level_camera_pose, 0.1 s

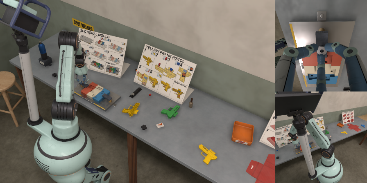R -399 1370 1565, 0 100 0, 92 0 39, 17, tips 0 -16 146, 15 8 146, -14 8 147. Base. Camera 1444, 0 68 73, 100 0 0
R400843641500600500592500539017t500500500i500500500m500500500 B500500500

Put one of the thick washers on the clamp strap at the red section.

R400842641501600500592499539002t500506498i491496496m509495496
